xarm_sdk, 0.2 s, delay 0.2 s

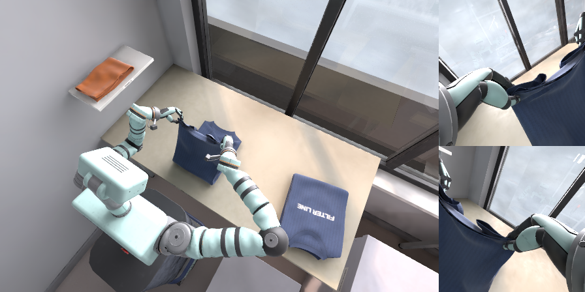R 505 -133 276, 17 44 -88, 95 17 27, 0, tips 12 31 106, 16 43 106, 4 41 106. L 505 104 276, 17 -43 -88, -95 18 -27, 1, tips 13 -32 104, 18 -45 105, 4 -47 104. Base. Camera 124 -391 1151, 37 27 -89, 53 -85 -3
right.set_servo_cartesian([505.2, -132.8, 275.5, 163.1, -22.9, 106.8])
right.set_gripper_position(0)
right.move_thumb(11.7, 31.1, 105.8)
right.move_index(16.3, 43.5, 105.8)
right.move_middle(3.6, 41.1, 106.1)
left.set_servo_cartesian([505.0, 104.2, 276.3, -163.0, -22.4, -107.3])
left.set_gripper_position(9)
left.move_thumb(12.5, -32.5, 103.6)
left.move_index(18.0, -44.9, 104.8)
left.move_middle(3.7, -47.0, 104.2)
base.move(0.0, 0.0, 0.0)

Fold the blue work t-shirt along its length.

right.set_servo_cartesian([501.7, -132.8, 277.1, 163.0, -22.8, 106.9])
right.move_thumb(14.8, 54.2, 97.0)
right.move_index(16.2, 28.2, 99.3)
right.move_middle(4.1, 33.6, 101.9)
left.set_servo_cartesian([501.8, 104.2, 277.6, -162.9, -22.4, -107.4])
left.set_gripper_position(0)
left.move_thumb(14.2, -46.1, 98.4)
left.move_index(17.0, -35.8, 100.9)
left.move_middle(3.8, -43.0, 102.3)
base.move(22.0, -0.1, -0.1)
